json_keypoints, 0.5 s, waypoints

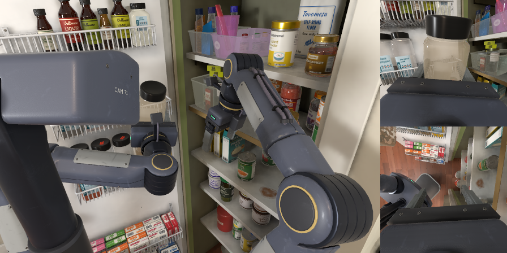R 394 -158 1303, 19 23 -96, 75 -66 -1, 90. L 396 37 1385, 90 37 22, 41 -89 -18, 70. Camera -168 -178 1648, 87 16 -47, 15 -99 -4
{"right": {"points": [371.8, -185.1, 1417.2, 352.6, -121.3, 1303.2, 435.5, -193.7, 1301.9]}, "left": {"points": [287.4, -7.0, 1359.1, 414.2, -2.6, 1376.7, 377.4, 77.5, 1393.3]}}

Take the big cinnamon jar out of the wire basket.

{"right": {"points": [314.9, -191.7, 1382.2, 307.6, -110.0, 1278.8, 379.3, -192.6, 1267.0]}, "left": {"points": [271.4, -37.4, 1200.1, 395.1, -63.8, 1197.2, 385.5, 8.4, 1229.7]}}
